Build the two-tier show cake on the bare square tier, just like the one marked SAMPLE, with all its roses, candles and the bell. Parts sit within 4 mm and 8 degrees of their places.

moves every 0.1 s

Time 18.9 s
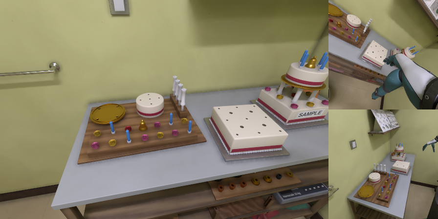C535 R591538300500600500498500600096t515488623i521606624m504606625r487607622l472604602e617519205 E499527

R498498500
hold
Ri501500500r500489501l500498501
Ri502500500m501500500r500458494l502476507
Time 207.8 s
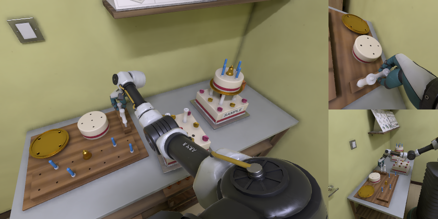C544 R443644402497600501406497535012t515531625i524559626m506556626r490540566l479539560e500598322 E459544

Rt501511497i498494498m500496498r500500499l500500499
Rt502522493i498489496m500494496r500500497l500500497
Rl501500497
R500496499m500493496r500500497
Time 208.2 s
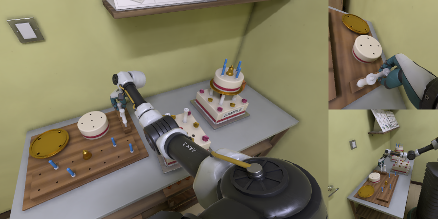C544 R444644402497600501406497535009t514533624i524558626m506555625r490540564l479539558e500598322 E459544

R500488499i498489496r500500497l501501498
R500477499l500500498
R501464499500502500500t503519494r500500497l500500498
R503456499500505500500r500500497l500500498
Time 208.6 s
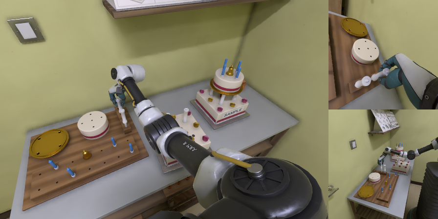C544 R444637402497600501407497536009t514533624i524558626m507555625r490540561l479540555e500597322 E459544

R506462500500511500500
R508476501500516500500r500501497l500501498
R509492502500519500500t504521493i498488496m499491496l500501498
R508502502500518500500t504522492i498487495
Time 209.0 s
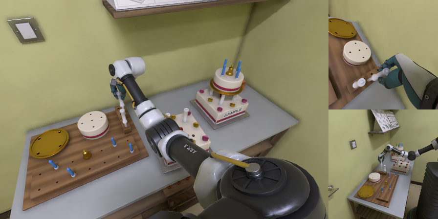C544 R447627403497600501417497556009t515533624i524558626m507555625r490541557l479541552e501600321 E459544

R505504501500511500500r500501499l500501498
Rm499491495
Rr499501499
hold
hold
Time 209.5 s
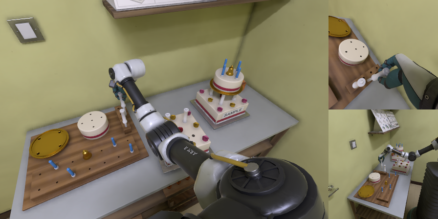C544 R448628404497600501421497562008t515533624i525558626m507555625r490542556l478542551e501602320 E459544

Rr500501499
hold
R500498497
R500498497500501500500
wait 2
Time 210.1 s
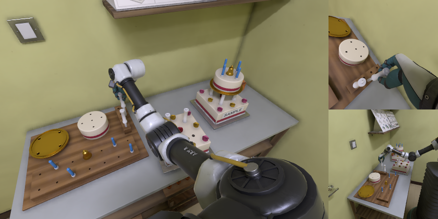C544 R448628403497600501422497562008t515533624i525558626m507555625r490543556l478542551e501602319 E459544

B500500499
B500503491
B501508477
B502514461
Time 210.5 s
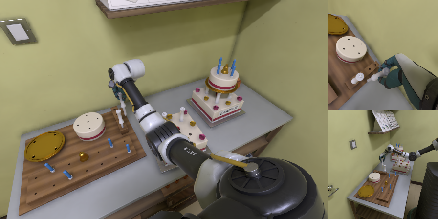C545 R447628403497600501422497562008t515533624i525558626m507555625r490543556l478542551e500602319 E459544

Rt505522492i496486495 B502519448
B502522438
B503524433
B503525431
